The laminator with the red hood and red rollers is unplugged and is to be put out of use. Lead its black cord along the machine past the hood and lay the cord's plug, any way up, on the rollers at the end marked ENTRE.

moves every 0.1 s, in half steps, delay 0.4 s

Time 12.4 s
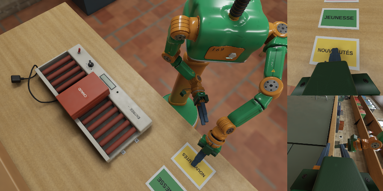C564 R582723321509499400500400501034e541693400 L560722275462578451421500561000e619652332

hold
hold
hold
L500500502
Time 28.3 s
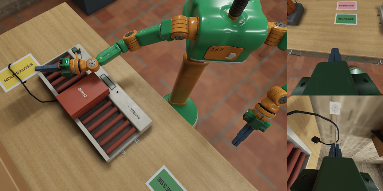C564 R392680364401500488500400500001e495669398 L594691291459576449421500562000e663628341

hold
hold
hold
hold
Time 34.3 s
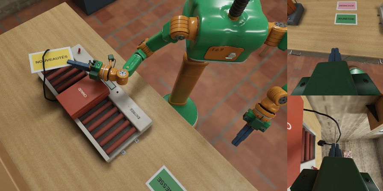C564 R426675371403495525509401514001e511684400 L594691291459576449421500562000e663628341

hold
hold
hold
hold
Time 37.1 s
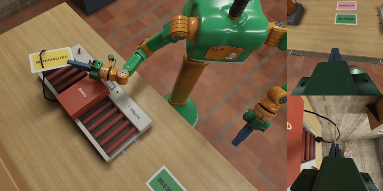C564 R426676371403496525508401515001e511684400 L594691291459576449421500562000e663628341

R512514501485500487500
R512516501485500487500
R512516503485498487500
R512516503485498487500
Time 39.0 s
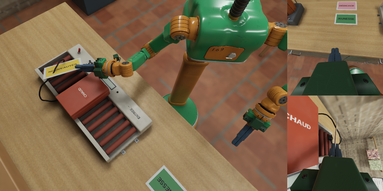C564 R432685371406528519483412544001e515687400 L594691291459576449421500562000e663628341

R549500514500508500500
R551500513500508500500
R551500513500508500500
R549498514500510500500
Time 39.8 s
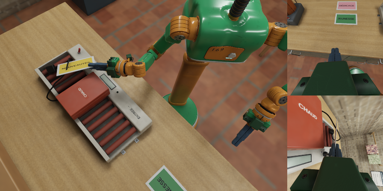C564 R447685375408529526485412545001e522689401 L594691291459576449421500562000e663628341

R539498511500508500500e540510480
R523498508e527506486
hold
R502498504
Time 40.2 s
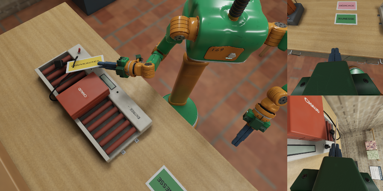C564 R458685377409529530487412546001e528691401 L594691291459576449421500562000e663628341

R502498504500502502500
hold
hold
hold
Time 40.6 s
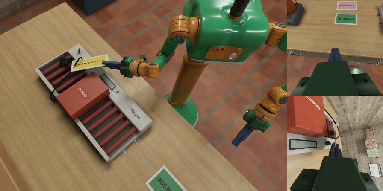C564 R461685378410529532488412546001e534692399 L595691291459576449421500562000e663628341

R512498505504502504500
R523496506509502505500e524502498
R529496507510502505500e532502497
R529494507510504505500e530502497
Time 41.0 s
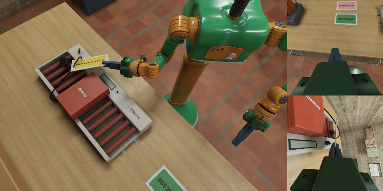C564 R461685378410529533488412546001e534692399 L594691291459576449421500562000e663628341

R529496507510504505500e522500500
R527496508510504505500e518500504
R527496510510504505500e516500505
R525496508510504503500
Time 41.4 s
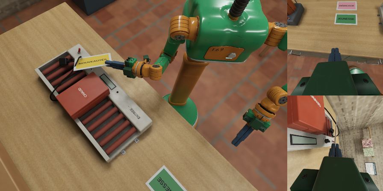C564 R465685378410525535490409541001e538693399 L594691291459576449421500562000e663628341

R517496507506502503500
hold
hold
hold
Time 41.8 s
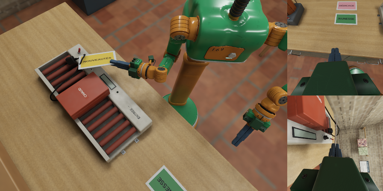C564 R471684380410520539494406533001e543692400 L594691291459576449421500562000e663628341

hold
hold
R498502500
R498502500500500498500
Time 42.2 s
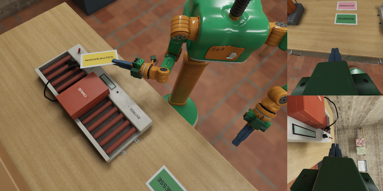C564 R472684380410518539495405532001e543692401 L595691291459575449421500562000e663628341

hold
hold
R495490492506492501500
R488476481512484505500
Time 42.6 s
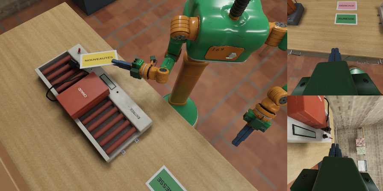C564 R471684380410518540495405532001e543692400 L595691291459576449421500562000e663628341

R481464470519478506500
R475456462523474506500
R474454458525472506500
R476456454523470508500
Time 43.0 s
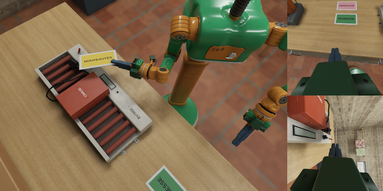C564 R470682378408516535494404527001e542692401 L595691291459576449421500562000e663628341

R477462448521468508500
R481468441517464507500
R484480433510462505500e463490513
R489490427504460504500e463490513
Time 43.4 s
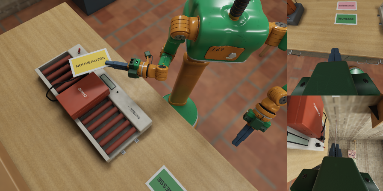C564 R466674370403509521494401512001e537692401 L595691291459575449421500562000e663628341

R491498422500460502500e467488513
R493500420498460502500e469488511
R495500422498460502500e467486511
R497500422500458502500
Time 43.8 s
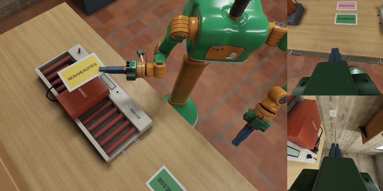C564 R461668354400503493497400500001e528691403 L595691291459575449421500562000e663628341

R497502424500458500500
R501502426498460500500
R514506428498460500500
R530512431500460500500
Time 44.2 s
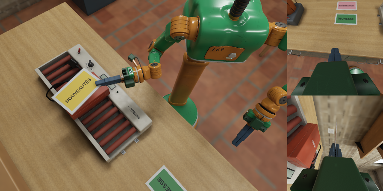C564 R460668339405501469499400499001e523689404 L595691291459576449421500562000e663628341

R555518437500458500500
R575524445500458500500
R594530455500462498500
R607534464500466498500
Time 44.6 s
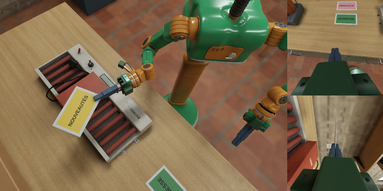C564 R462669322419500441500400499001e515685405 L594691291459576449421500562000e663628341

R614536468498466498500
R614536470500466498500e531508511
R614538472500468498500e529506507
R612538476500468498500e533508505
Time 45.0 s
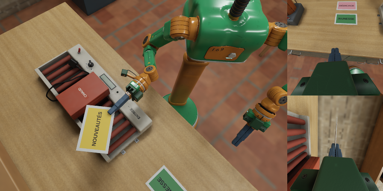C564 R477673312436500424500400499001e516684408 L594691291459576449421500562000e663628341

R615540480500468500500e541510506
R615540486500470500500e545508506
R614542492500472498500
R614544496500472498500
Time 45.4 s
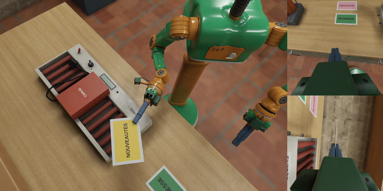C564 R500681306454500411500400500001e524687410 L595691291459576449421500562000e663628341

R613546502500474498500e547498510
R611550508502476498500
R610550514502476500500
R608548518500476500500
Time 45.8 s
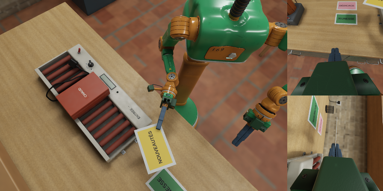C564 R524689302472499404501400500001e535689411 L595691291459576449421500562000e663628341

R608548520500478498500
R608548518500478498500
R606548519500478500500
R598546517502480500500 L498502502
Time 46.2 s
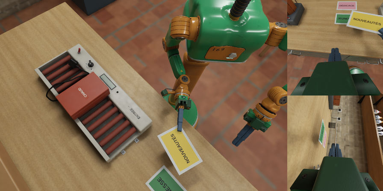C564 R547699304487500401501400500001e540689412 L595691291459576449421500562000e663628341

R575544513502484500500 L486518503
R551540509502488498500 L472534504
R529540505 L461546508
R514540501 L457552510498500500500
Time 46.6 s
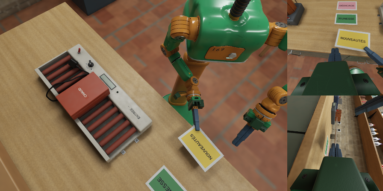C564 R569708307501499400501400501001e539691407 L595691291459576449421500562000e663628341

R508540499500496500500 L457558510
R504534502 L459558510
R502520502502498500500 L471562509
L482564506
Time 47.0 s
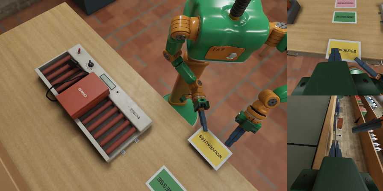C564 R578717309507500400500400500001e542692401 L589699291459576449421500562000e659632337

L492558505
L498546504
L502526502
hold
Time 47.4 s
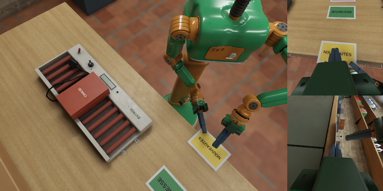C564 R579723308509500400500400500001e543693396 L581713292459575448421500562000e650645333

hold
hold
L498500502
hold
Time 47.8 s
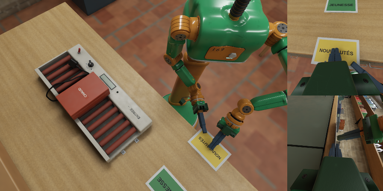C564 R579723308509500400500400500001e543693396 L581720293459575448421499562000e649650333

L500502502
L500504502
L500506502
L500506502
L500506502
L500506502
L500506502
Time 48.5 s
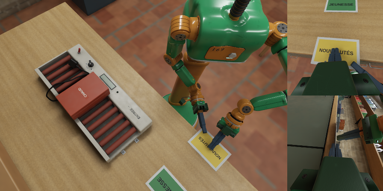C564 R579723308509500400500400500001e543693396 L581720293459575448421499562000e649650333

L500500502
hold
hold
hold
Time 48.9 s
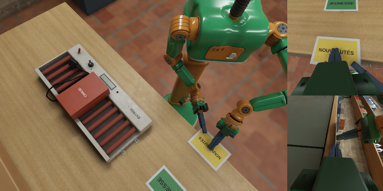C564 R579723308509500400500400500001e543693396 L581722293459575448421499562000e649651334

hold
hold
R500500502500500500523
hold
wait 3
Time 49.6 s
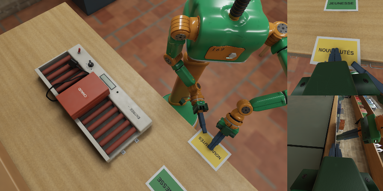C564 R579723308509500400500400500001e543693396 L581722293459575448421499562000e649651333

hold
R499500506
R496498524
R494494547500500500516
R491486557500502500500
R485472554498504500500
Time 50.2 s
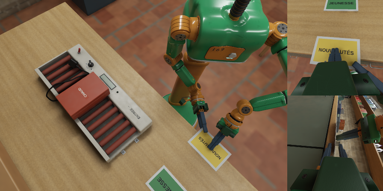C564 R580723308509500400500400500024e543693396 L581722293459575448421499562000e649651333

R471444535498508500500
R455420512498514500520
R433422488498516500500 L496500498
R415436473498518500500e487484529 L491500495
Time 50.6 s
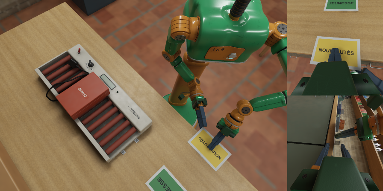C564 R578721318508501400500400499040e539691405 L581722293459575448421499562000e649651333

R405448466498520498500e491490517 L487500491
R400456463496520498500e495494509 L485498489
R398460463496520500500e496500500 L485498489
R398460463498520500500 L485500489
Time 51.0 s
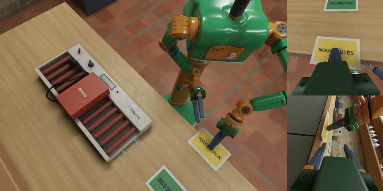C564 R569708319501501400500400499060e536688413 L581722293459575448421499562000e649651333

R398458465498520500500 L485500489
R399458467498520500500 L487498489
R395460475500520496500 L487498489
R392462486499522492500 L485500489
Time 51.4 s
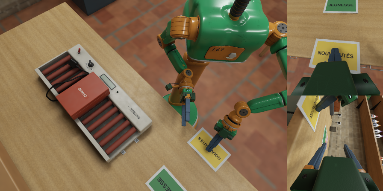C564 R546698311487501401500400499060e534686416 L577722290459575448421499562000e644651332

R389464498497522488500 L485500489
R388468510497522486500 L485500489
R392470524496520482500 L487498489
R393474534498520478500 L487498489
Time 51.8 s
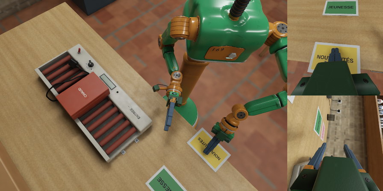C564 R525689304475501403498400500060e531688413 L574722287459575448421499562000e641651331

R393478540498522474500 L487498489
R395478544496522474500 L487498489
R396478546496522476500 L487500489
R396478547496522474500 L489500489
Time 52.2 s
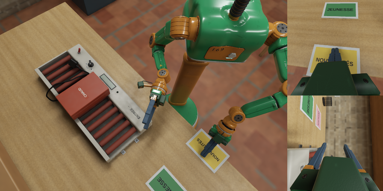C564 R502683307463503407486401502060e519683414 L571722284459575448421499562000e637651331

R398480553496522472500 L487500489
R403484559494522472500 L487500489
R412490566493522470500 L487500489
R422494573493522466500e503462532 L487498489
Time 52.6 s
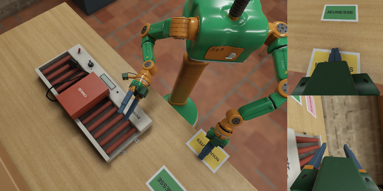C564 R483680314453509412471404506060e513677418 L568722282459575448421499562000e634651330

R437500578493522466500e517472533 L489500487
R447506583493520466500e523474532 L489498489
R458510586493518466500e531482531 L487498489
R464512590491518467500e538496525 L487498489498500500500
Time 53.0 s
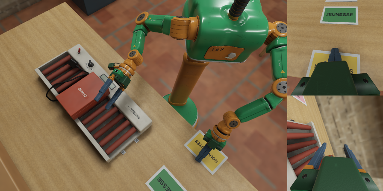C564 R463677326445517418453413513060e508666424 L565722279459575449421499562000e629651330

R468514589491518467500e540508519 L489498491
R470516589491516465500e533510513 L493494495
R472514589491516465500e525510508 L500476500
R472514589491516467500e518520498 L509454509500500500540
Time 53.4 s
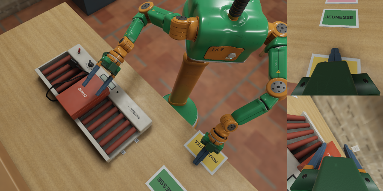C564 R452678342441528424435428523060e512659432 L562722276459575449421499562000e625651331

R472514589491516467500e509530489 L524438516500500500540
R470516591491516467500e498532482 L536432521500500500540
R464524594493516468500e484528475 L549438528500500502540
R458532594495518470500e469522471 L557446531500500502525
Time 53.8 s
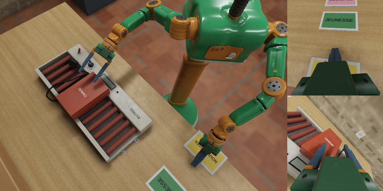C564 R444682362442540429421450537060e520661435 L560719275459575448421500562004e624648330

R454538590496518474500e459514468 L561450533
R453542585498518478500e453496474 L563450532
R460536568499514484500 L565452534
R472526551501512488500 L565452534
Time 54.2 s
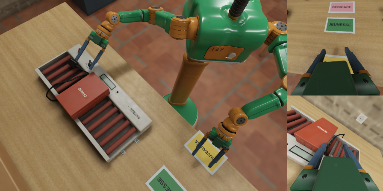C564 R437686381445549432416472547060e518667430 L568705280459575448421500562080e638638329

R487514529 L565452532
L561454531
L550462526
L538474519
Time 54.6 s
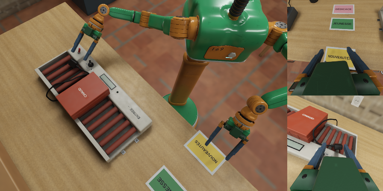C564 R428693394447555435417484554060e510666426 L579696285459574448421500562080e649631333

L521486510
L506496503502500500500
hold
R502500500 L502502502
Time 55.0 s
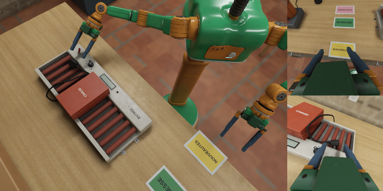C564 R427695398447557437419486556060e508664425 L593685292459574447421500562080e663625342

hold
L504500502
hold
R504498502
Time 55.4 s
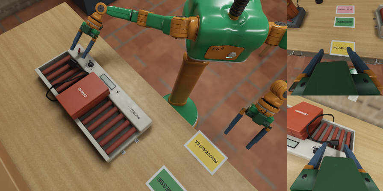C564 R426695398447557438419486557060e508664425 L594684293459575448421500562080e664624342

R504498500
R504498500
hold
hold
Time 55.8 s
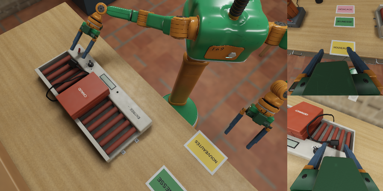C564 R427695398446557438419486557060e508664426 L594684293459575448421500562080e664624343

L490518497500500500460e483502487
L477538492500500500460
L465556489500500500460
R500502498502500500494 L459564490500500500460
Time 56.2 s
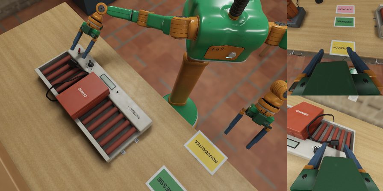C564 R427695398446557438419486557060e509664426 L594684293459575448421500562080e664624343

R497510492510500501500 L457568490500500500466
R493516487520498500500e493506487 L457568490
R491520485524498500500 L459568490
R489522485520500500500 L461564489498500500500
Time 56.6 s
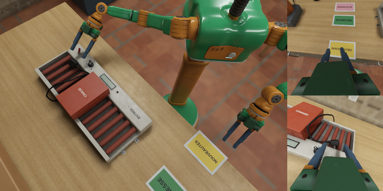C564 R427695398446557438419486557056e509664426 L587695291459575449421500562013e657630336

R489522485514500501500 L471558495
R491518489 L484552497
R493514493 L496546500
R493512493 L502538502
